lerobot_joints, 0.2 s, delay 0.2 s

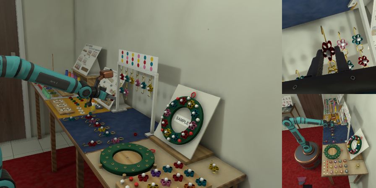R joints -12 -9 123 16 -3 -11, 728 133 182, 92 17 -35, -15 98 8, 26. Base. Camera 91 -1139 601, 54 80 -26, 84 -54 6
{"j1.pos": -11.5, "j2.pos": -9.3, "j3.pos": 122.7, "j4.pos": 15.9, "j5.pos": -3.1, "j6.pos": -10.6, "grip.pos": 23, "forward.pos": 0.0, "left.pos": 0.0, "turn_left.pos": 0.0}

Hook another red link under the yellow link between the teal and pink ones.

{"j1.pos": -12.6, "j2.pos": -0.7, "j3.pos": 119.1, "j4.pos": 21.8, "j5.pos": -27.0, "j6.pos": -17.9, "grip.pos": 20, "forward.pos": 0.2, "left.pos": -0.1, "turn_left.pos": 0.0}
